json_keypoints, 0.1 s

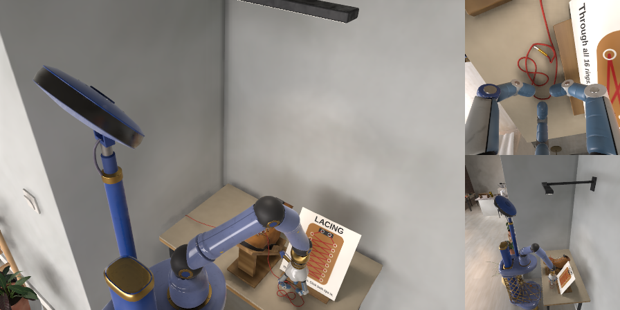R 404 -246 853, 0 1 -100, 68 -73 -1, 26, tips 0 -21 132, 18 10 133, -19 10 133. Base. Camera -517 -618 2174, 65 50 -57, 62 -79 2
{"arm": {"points": [403.9, -247.0, 973.1, 388.1, -229.2, 853.2, 419.6, -263.3, 853.0], "thumb": [0.0, -21.4, 132.5], "index": [18.1, 10.5, 132.9], "middle": [-18.5, 10.4, 132.8]}, "base": [0.0, 0.0, 0.000]}

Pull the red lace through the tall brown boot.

{"arm": {"points": [402.6, -277.4, 965.7, 393.4, -255.8, 845.8, 411.7, -298.3, 845.6], "thumb": [0.0, -21.5, 132.9], "index": [18.9, 10.2, 132.9], "middle": [-18.6, 10.4, 132.8]}}
